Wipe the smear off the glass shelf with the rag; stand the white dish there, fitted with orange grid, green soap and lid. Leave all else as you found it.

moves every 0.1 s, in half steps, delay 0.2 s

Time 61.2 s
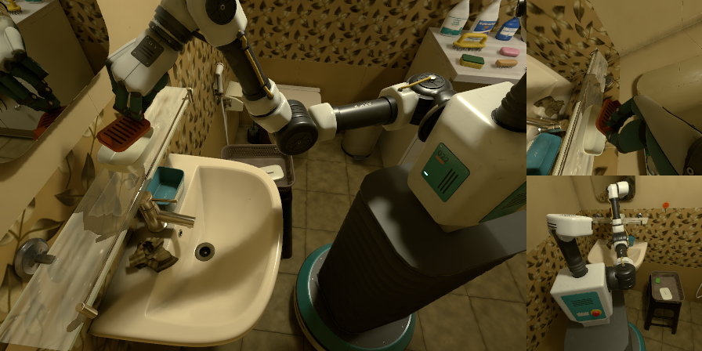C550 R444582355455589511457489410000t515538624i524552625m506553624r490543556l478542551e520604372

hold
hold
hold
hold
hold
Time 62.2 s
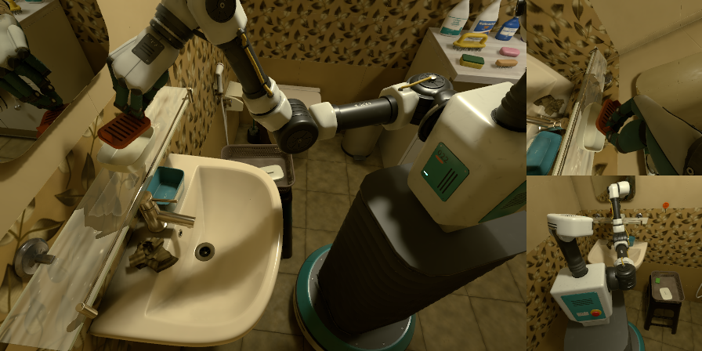C550 R444582356455589511457489411000t515538624i524552625m506553624r490543556l478542551e520604372

Re503500502
R504498498e505498503
Re508494506
Re509496504
Re511492505
Re511494505
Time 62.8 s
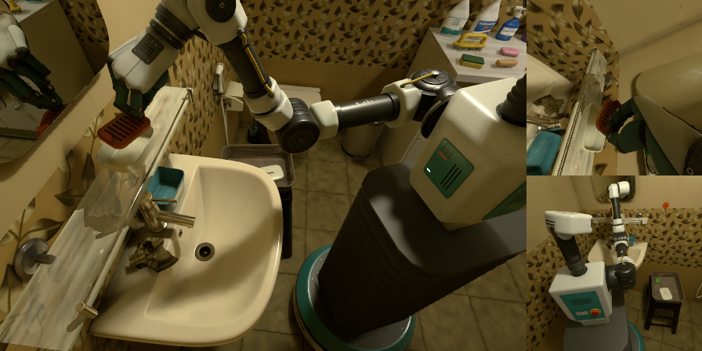C550 R444582356455589511457489411000t515538624i524552625m506553624r490543556l478542551e521603372

Re511490505
Rt501509497e513492506
Re511490505
R503496500e508492506
Re505494503
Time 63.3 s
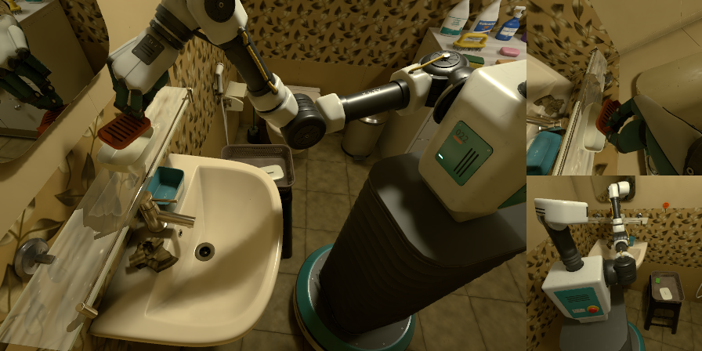C550 R444582356455589511456489411000t515538624i524552625m506553624r490543556l478542551e524601373

hold
hold
hold
hold
hold
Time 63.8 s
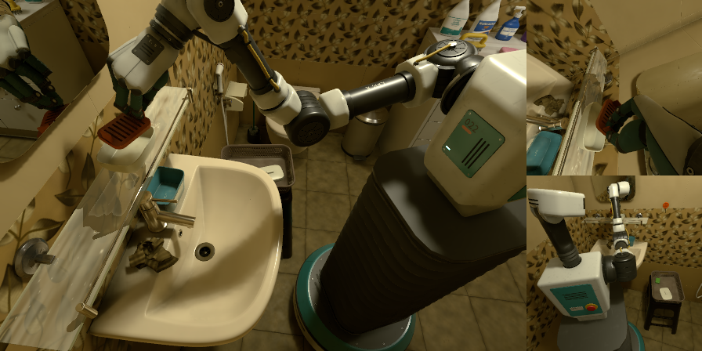C550 R444582356455589511456489411000t515538624i524553625m506553624r490543556l478542551e525599373

hold
R493500503502490494500
R484506509502478490500
R477512516503472485500m499494497
R474516516504470483500
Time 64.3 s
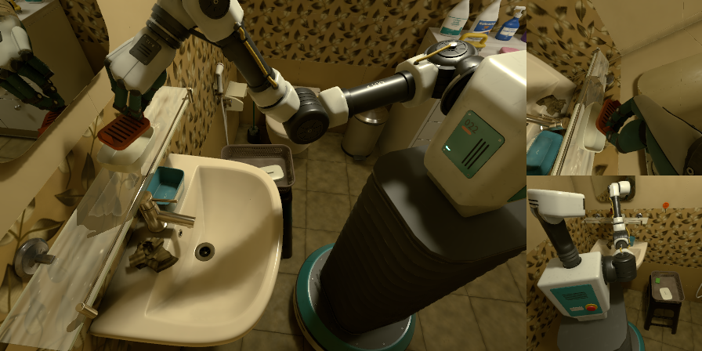C550 R443583357457590510461491408000t515538624i524553625m506553624r490543556l478542551e525598374

R478514511503472485500
R484514509502478487500t502511497i498495499
R489518505501486488500t502513496i498494498m500493496
R493524503500492490500
R497536500499496492500t501508497i499496498m500495497
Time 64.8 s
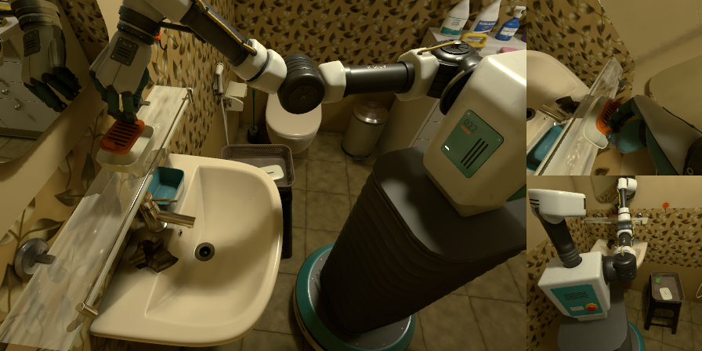C550 R437588360469595503483498402000t515538624i524553625m506552624r490543556l478542551e521583381

R501542498499498494500
R503538500
R503526500
R504510498
hold
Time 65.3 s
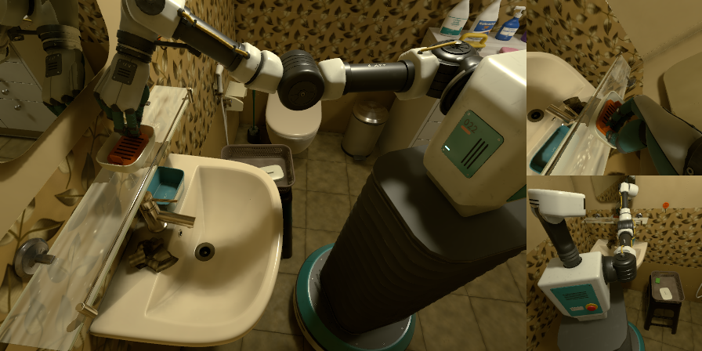C550 R435599360474597502486498401000t516538624i524553625m506552624r490543556l478542551e521581383

hold
hold
Rt500507498i499497499m500496498
Rt500502500i500499500m500499500
R504496498t500499500i500501500m500501500
Rt500498500i500502500m500502500
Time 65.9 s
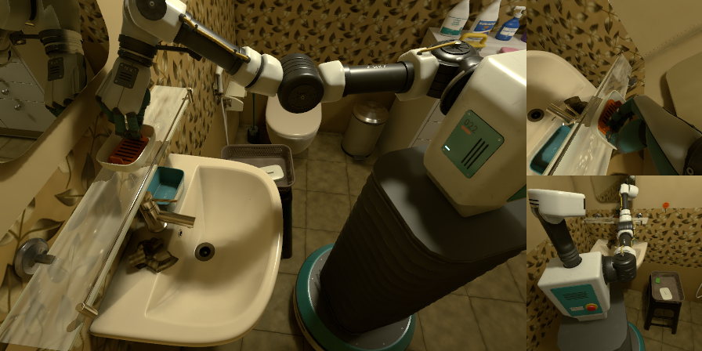C550 R435600360474597502485498401000t516538624i523553625m506552624r490543556l478542551e521583383

R503494495t500500499i500500499m500500499
R505494493t500499500i500502500m500501500
R505494493t500496500i500504500m500504500
R503494495
R503492495
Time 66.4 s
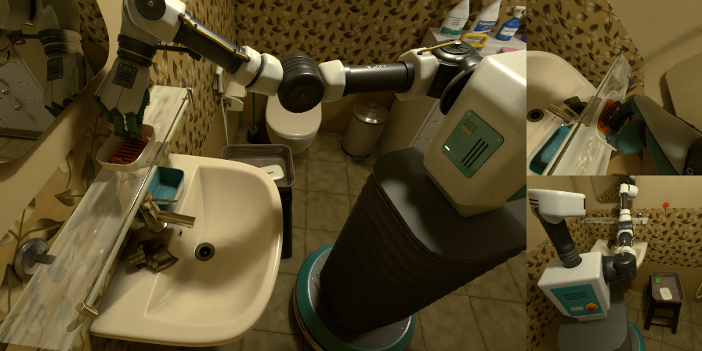C550 R435599360474597502485498401003t515536624i524555625m507554624r490543556l478542551e521583382

Rt500499500
Rt500501500i500503500m500502501r500499502l501498502
Rm500503501r500498506l500498505
Rt500500501r500498504l501498505
Rl500499503
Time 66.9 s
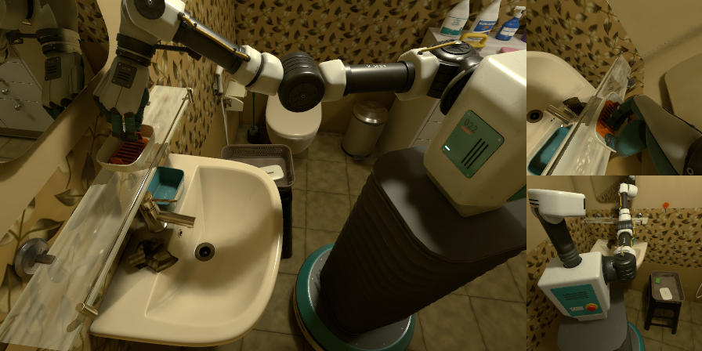C550 R435599359474597502485498401011t515532624i524559625m507558624r490543556l478541551e521582382

Rr500500502l500500502
R506480499500500503500m500501500l500500502
R508448499502500511500r500500502
R518432498500500514500t500499499i500501500m500502500r500500502l501500502
R535450502493500510500r500500502
